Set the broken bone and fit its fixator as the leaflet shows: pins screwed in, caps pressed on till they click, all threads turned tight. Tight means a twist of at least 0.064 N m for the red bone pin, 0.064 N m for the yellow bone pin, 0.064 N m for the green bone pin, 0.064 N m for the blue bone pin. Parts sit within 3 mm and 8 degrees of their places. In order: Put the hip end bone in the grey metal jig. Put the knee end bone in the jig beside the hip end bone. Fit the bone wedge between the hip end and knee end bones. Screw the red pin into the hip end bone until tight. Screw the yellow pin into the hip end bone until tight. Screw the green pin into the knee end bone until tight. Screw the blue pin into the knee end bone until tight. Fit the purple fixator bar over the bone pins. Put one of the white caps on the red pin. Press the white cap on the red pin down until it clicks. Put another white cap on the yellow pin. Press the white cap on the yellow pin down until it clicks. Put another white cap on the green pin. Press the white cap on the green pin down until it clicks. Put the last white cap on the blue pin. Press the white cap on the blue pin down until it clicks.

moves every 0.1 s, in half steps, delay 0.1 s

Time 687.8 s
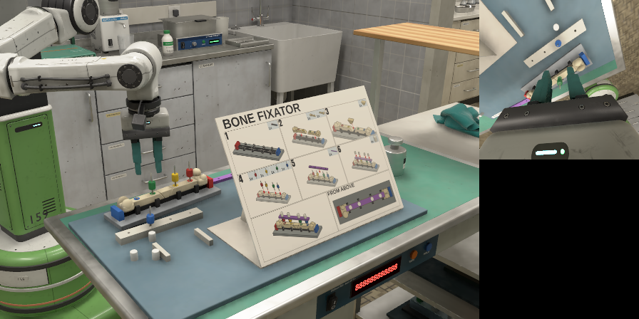C523 R450619515499600503405500467032e368562510

R504514472502394498500
R502520474502396498500
R502526478502396498500e510502498
R502532482502394500500e508506498
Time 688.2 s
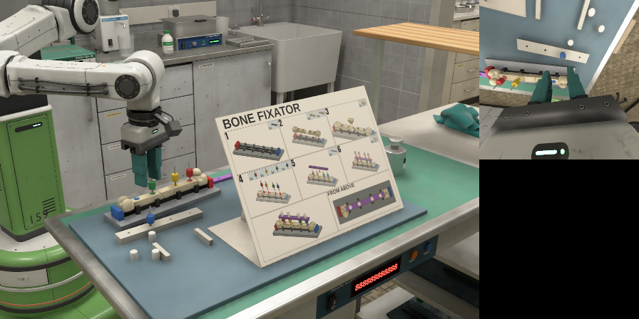C523 R450623509497600504455502411032e369559509

R502538484502396498500e508510500
R500540490502410498500
R500536494502428498500
R500522498500458500500
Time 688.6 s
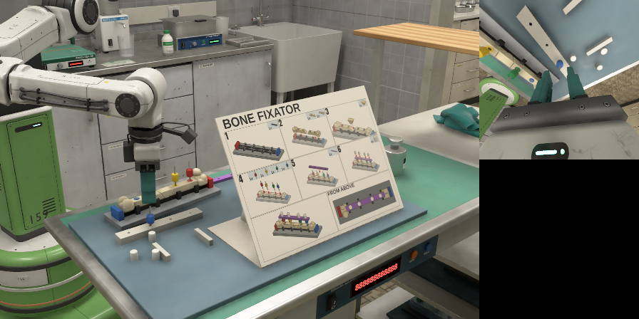C523 R451631506496600503523504403032e371560509

R500508500
R500500502500498500500
hold
hold
R498522500
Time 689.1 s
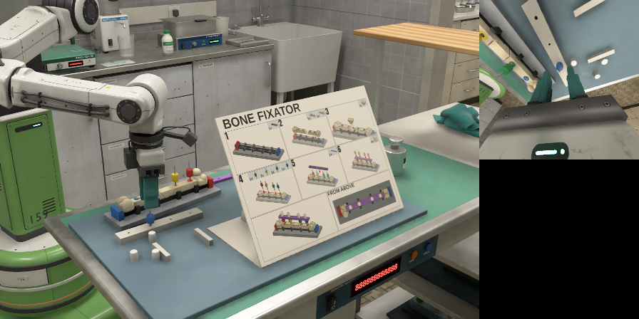C523 R451633506496600503535504406032e371561509

R498544500
R500550502
R502542502498500500500
R500524502
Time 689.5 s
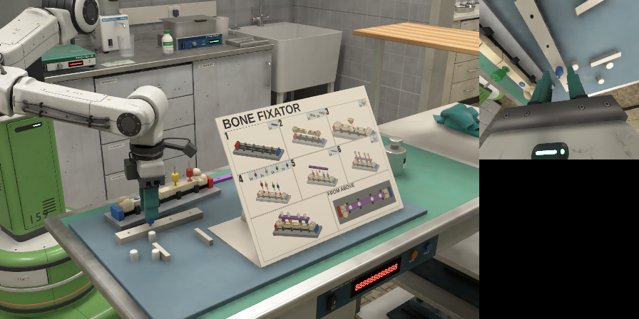C523 R450640506496600503535504406032e372564510

R500508500
hold
R500500500500500500468
hold
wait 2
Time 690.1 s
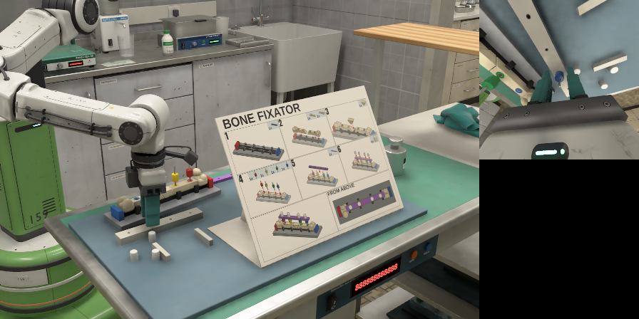C523 R451643506496600502535503406032e372566510

R500498500
hold
hold
hold
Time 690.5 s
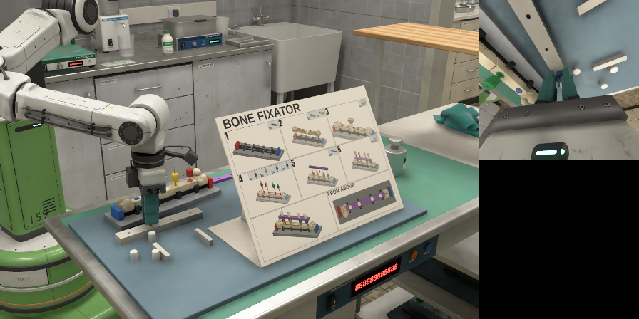C523 R451643506496600502535503406015e372566510

hold
hold
R500474500
R498448502500494500500
R494442510500468500500
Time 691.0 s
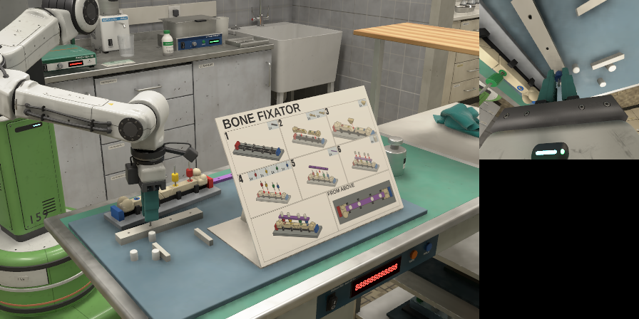C523 R451640506496600502535503407015e372565510

R490452520500438498500e486468498
R486466524502412498500e478478502
R484480524502398498500e480478502
R486490524502392496500e482476502
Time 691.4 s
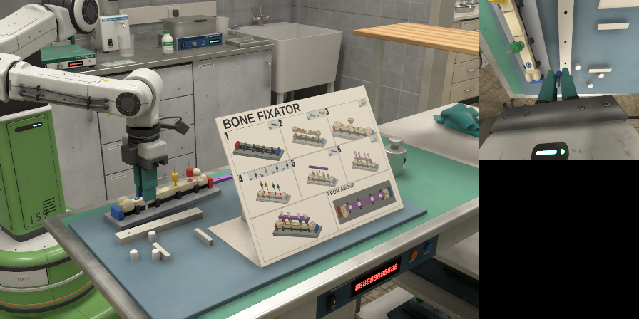C523 R448630510497600500576502435015e369558509

R488494524502392498500e482482502
R488494522502392498500
R488496524502390498500
R486496524500390498500
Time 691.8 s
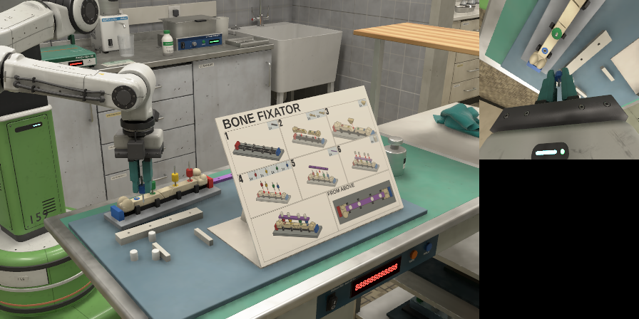C523 R446629515500600500600500509015e366554510

R486496524500392500500
R486496524500392500500e492484502
R484498526500392502500e494488502
R482498528500400502500
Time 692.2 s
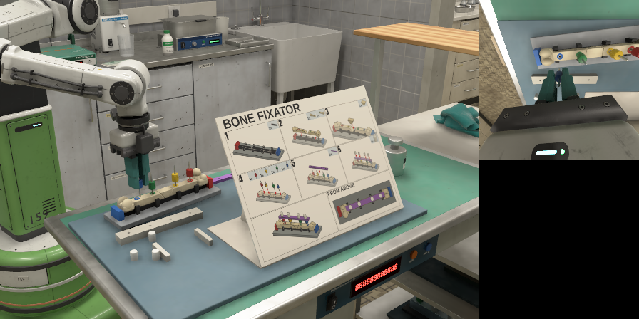C523 R443629520501600500562500578015e363549510

R484498528500416502500
R490500518500448500500
hold
hold
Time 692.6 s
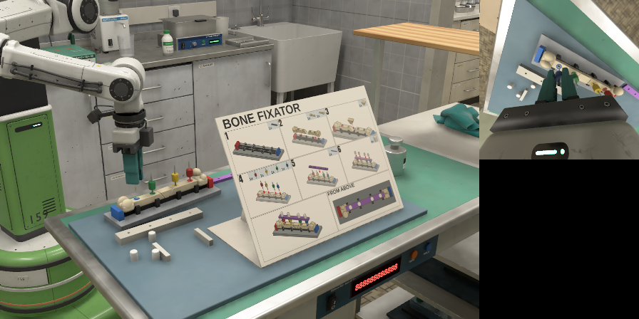C523 R440628525500600500517500599015e362546510

hold
R500508500
R502516500
R502516500
R500512500
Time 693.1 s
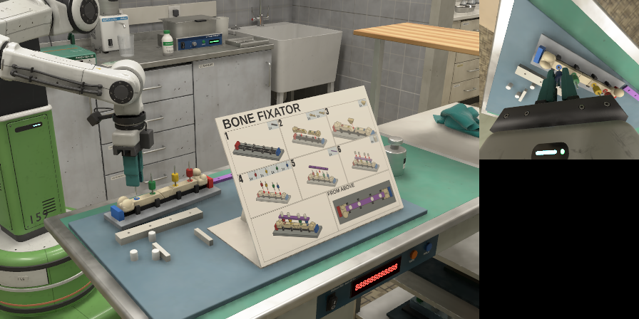C523 R440630525500600500517500599015e362547510

R500510500
R500508500
R500508500
R500506500
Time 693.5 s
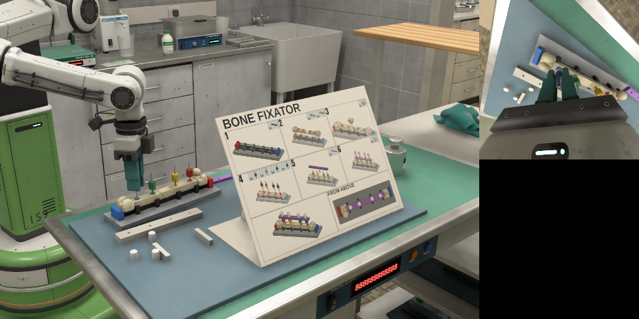C523 R440633525500600500517500599015e363548510

R500504500
hold
hold
R500502500500544500500
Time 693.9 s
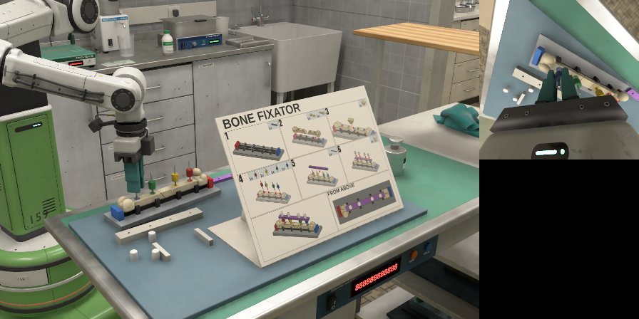C523 R440634525500600500517500599015e363549510

R500502500500586500500e492526504
R500502500500606498500
R500502500500608498500
R500502500500608498500
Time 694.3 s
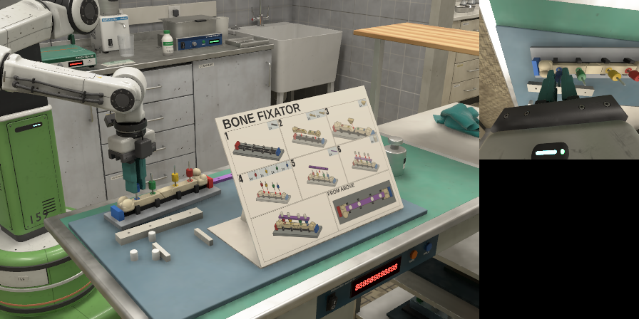C523 R440634525500600500569500572015e362553511

R500502500500608500500e490536508
R500502500500608500500
R500502500500610498500
R500502500500610498500
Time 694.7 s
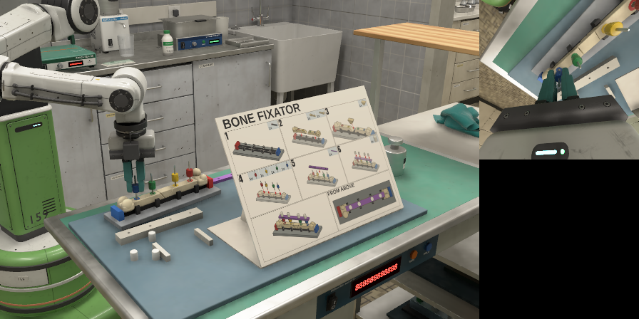C523 R440634525500600500600500502015e360559512

R500502500500608500500e494538510
R500502500500608500500
R500502500500608500500
R500502500500608500500e496540514
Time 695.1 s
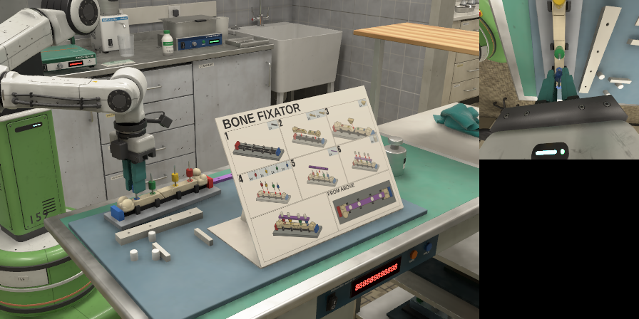C523 R440634525500600500572500430015e359566514

R500502500498608500500
R500502500498608500500
R500502500500608500500e498546518
R500502500500608500500
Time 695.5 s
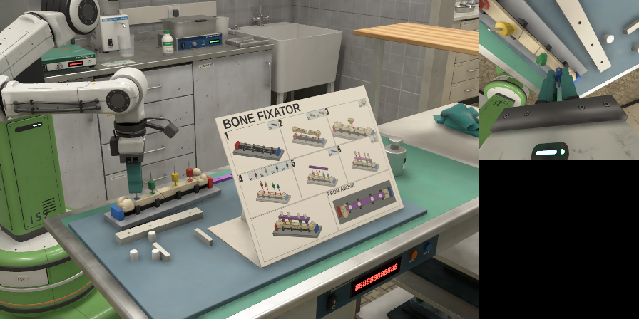C523 R440634524500600500501500400015e358574517

R500502500500608500500
R500502502500608498500e498522510
R500502502498608500500
R500502500500608500500e500502500
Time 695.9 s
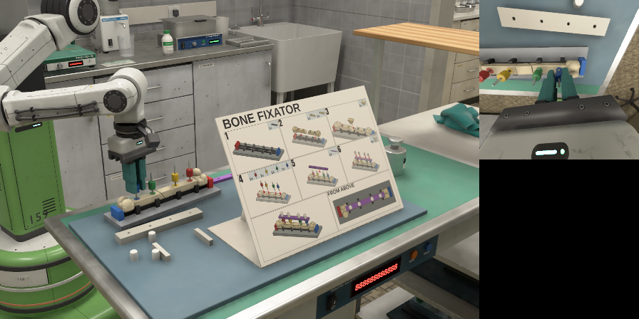C523 R440634524500600500429500429015e358581520

R500502500500608500500
R498502500500608500500e500496500
R500502502500608500500
R500502502500606500500e500498500
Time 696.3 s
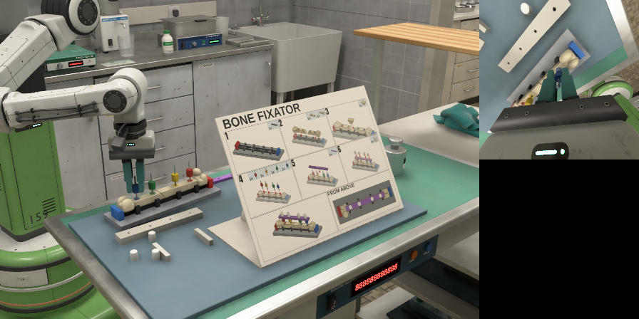C523 R440634524500600500400500501015e358582521

R500502502500606500500e500496498
R500502500500608500500e500492496
R500502500500608500500
R500502500500608500500
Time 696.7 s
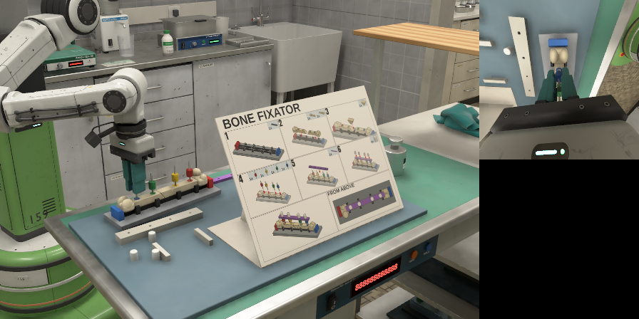C523 R440634524500600501430500571015e358582521

R500502500498602500510
R500502500498572500500
R500502500500540500500
hold
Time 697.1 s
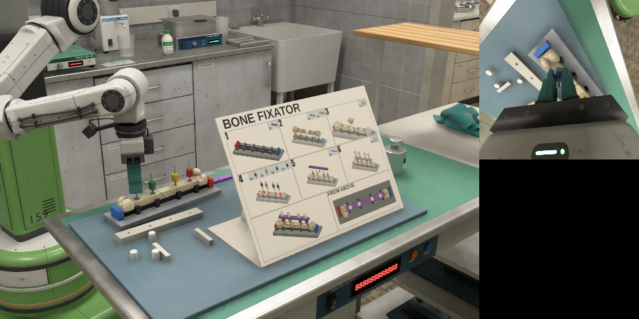C523 R440634525500600500481500598015e359589524

R500498500500504500500
hold
hold
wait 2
R500500500500456500500
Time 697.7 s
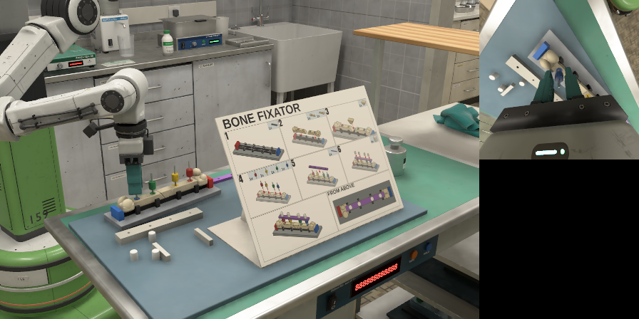C523 R440634524500600500489500599025e359590525

R500500500500412500500
R500500500500394502500
R500500502500392502500
R500500502500392500500
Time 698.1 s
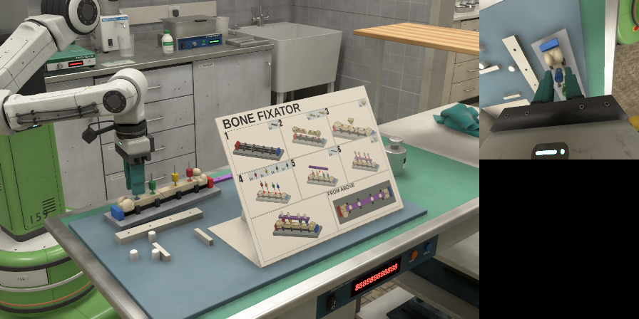C523 R440634524500600500442500581025e358583521

R500498500500392500500e498460484
R500498500500392500500
R500500500500392500500
R498500500500392500500
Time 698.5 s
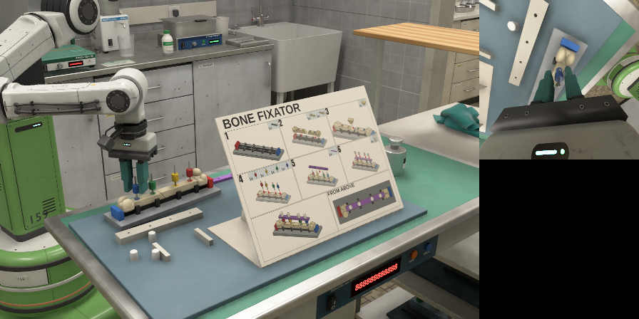C523 R441634525500600500401500515025e358574517

R498500500500392502500e504468488
R500498500500392502500
R502498502502392500500
R500498500500392500500
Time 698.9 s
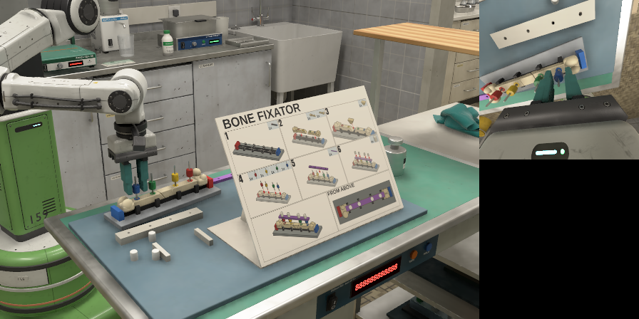C523 R440634525500600500420500440025e359566514

R498500500500392500500
R500500500500392500500
R500500500500392502500e508474492
R500498500500392502500
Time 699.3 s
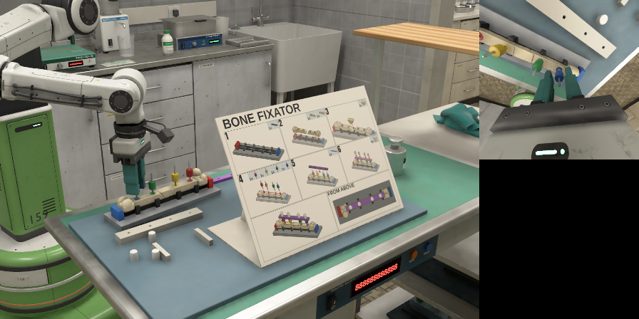C523 R440634525500600500487500401025e360558512

R500498500500392500500
R500500500502392500500
R500500500502392500500
R500500500500392500500e508476496
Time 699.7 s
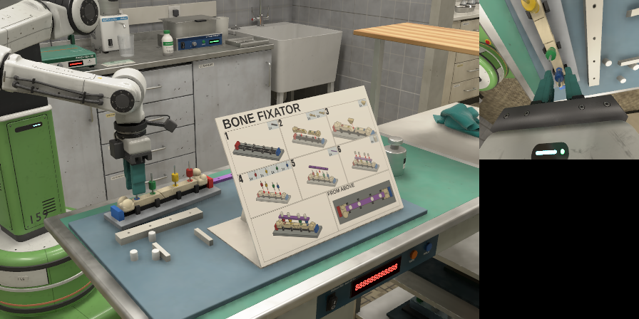C523 R440634524500600500554500416025e362552511

R500498500500398500475
R500500500500426500500
R500500500500460500500
R500498502500484500500
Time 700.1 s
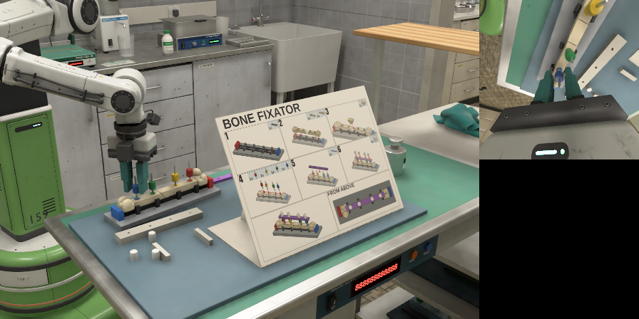C523 R440634524500600500598500479025e364547510

hold
R500500500
hold
hold
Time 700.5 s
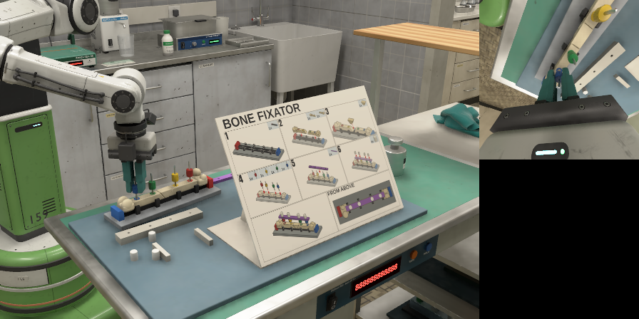C523 R440634525500600500599500486015e364546510

hold
R500500500500544500500e494514502
R500500500500588500500
R500500500500606500500
R500500500500606500500e490530506
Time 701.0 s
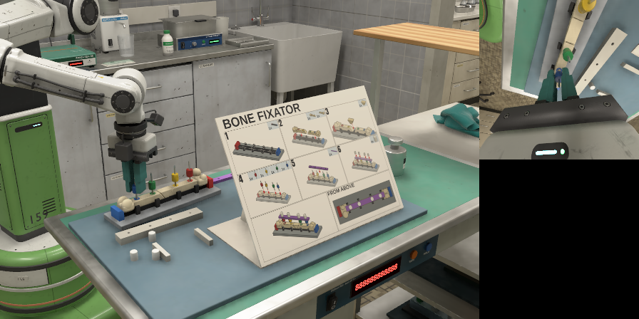C523 R440634525500600500590500457015e363549510

R498500500498606500500
R498500500498606500500
R498500500500608500500
R500500500500608500500
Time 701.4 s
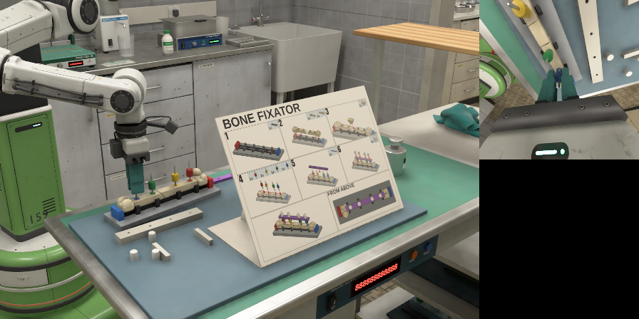C523 R441634524500600500534500406015e361554511

R500500500500606500500e492534508
R500500502500606500500
R500500502500606500500
R500500502500606500500
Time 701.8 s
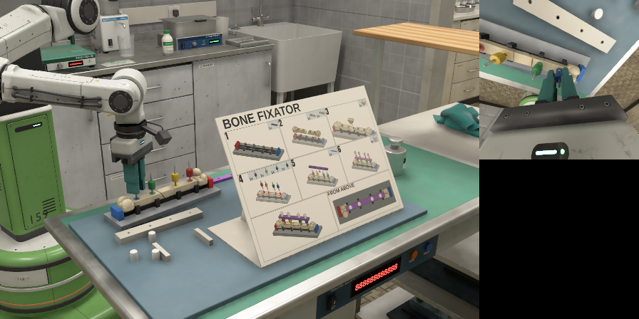C523 R440634524500600500457500410015e360561513

R498500502500608500500
R498502502500608500500e494544514
R498502502500606500500
R500500502502606500500
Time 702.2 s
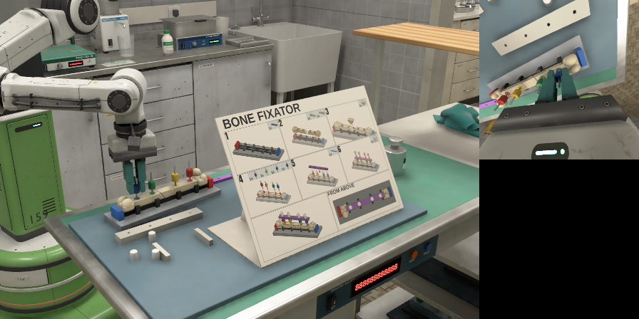C523 R440634524500600500406500467015e358569515

R500500502500606500500
R500500500500606500500
R500500500500606500500
R500502500500608500500
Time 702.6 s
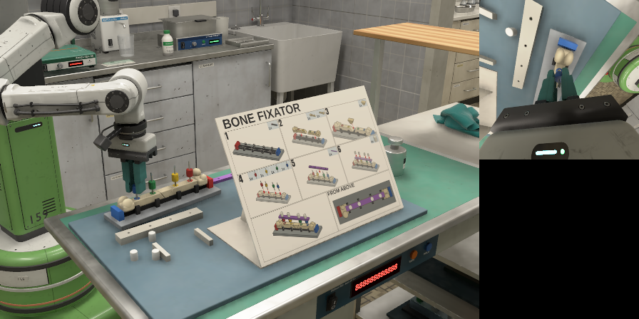C523 R440634524500600500410500543015e358577518

R500502500500608500500e504552524
R500500500500600500510
R500500500500572500500
R500500502500540500500
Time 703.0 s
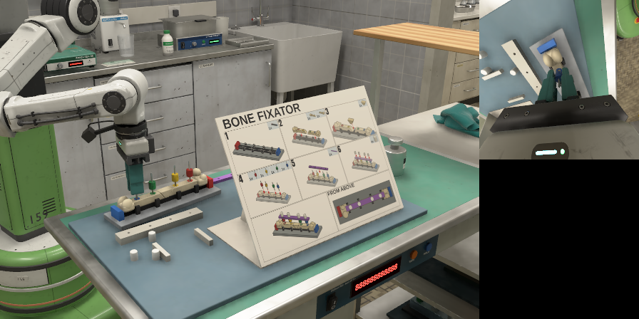C523 R440634524500600500465500594015e358587523

hold
R500500500500504500500
hold
hold
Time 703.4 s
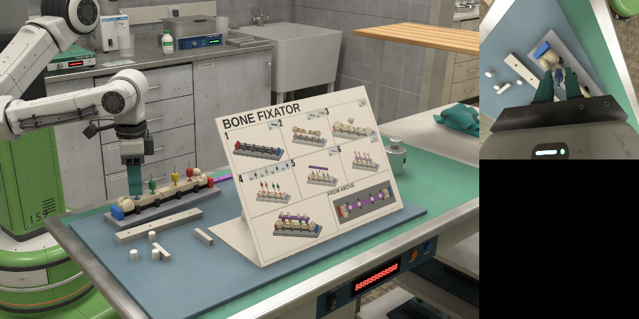C523 R440635525500600500483500599025e359589524

hold
hold
R500500500500456500500
R500500500500410500500
R500498500500392500500
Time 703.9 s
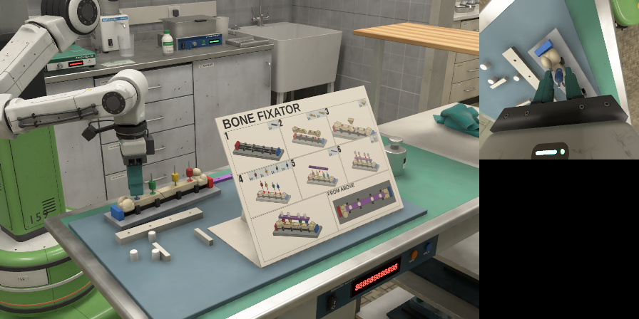C523 R440635524500600501472500596025e359587523

R500498502500392500500
R500500502500392500500
R500500500500392500500
R500498500500392500500e502464486
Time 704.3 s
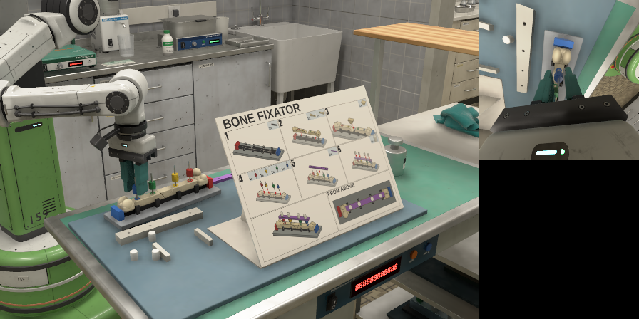C523 R440635525500600500407500538025e358577518

R500498500500392500500
R500500500500392500500
R500500500500392500500
R500500500500392500500
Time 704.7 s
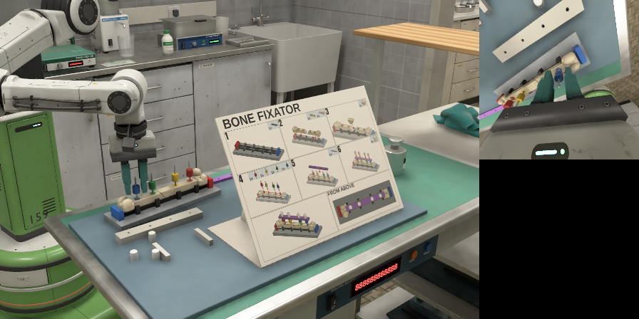C523 R440635524500600500408500460025e359568515

R500498500500392500500e506466490
R498498500500392502500
R500498500500392502500
R500500500500392500500e506474494
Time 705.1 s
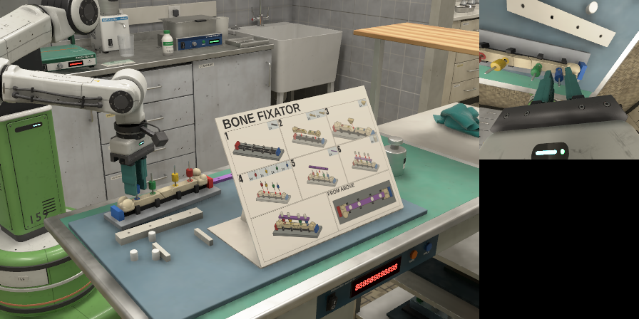C523 R440634525500600500455500411025e360560513

R500500500502392500500
R500500500502392500500
R500500500500392500500
R500498500500392500500
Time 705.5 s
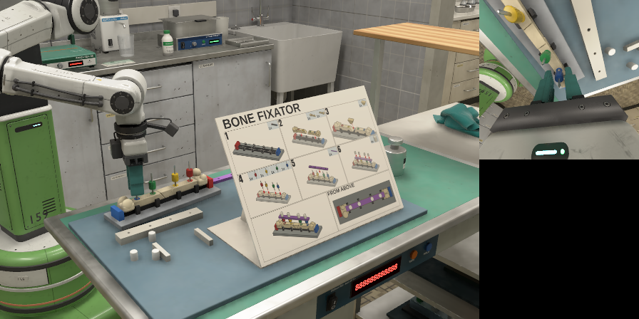C523 R440635524500600500542500409025e362554511

R500498502500392500500e510478496
R500500500500392500500
R498500500500396500475
R500498500500426500500
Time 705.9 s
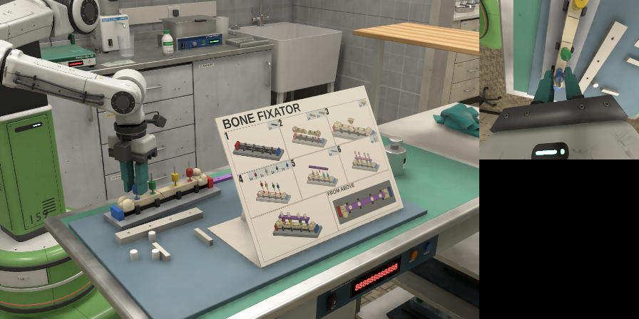C523 R440635525500600500594500466025e364549510

R500498502500460500500
R500500500
R500500500500496502500
hold
